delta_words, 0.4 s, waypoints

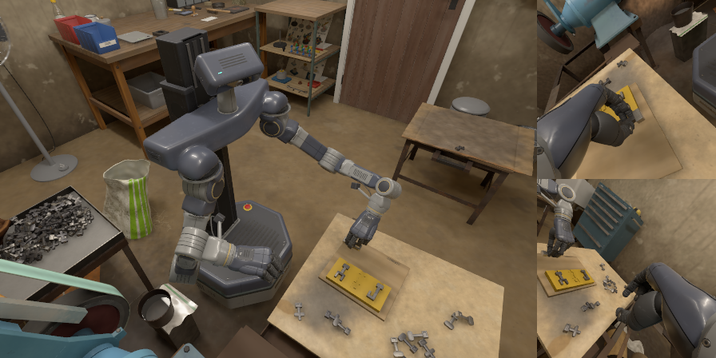R 1 711 407, 47 88 -4, 88 -47 -8, 11, tips 15 29 124, 15 65 125, 6 44 74, -10 41 66, -21 39 59. L 292 893 634, -12 99 2, 63 5 77, 5, tips 15 -42 122, 22 -62 126, 6 -61 125, -9 -41 59, -21 -38 54. Base. Camera 1424, -1 67 74, 100 2 0

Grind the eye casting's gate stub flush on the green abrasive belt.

Rt500500500i500500500m500500500r500500500l500500500 L right 4 down 46 away 1 tipnear 1 cw 3 tipright 1 close 5t502485494i500506498m499507497r500500500l500500500 B500500500
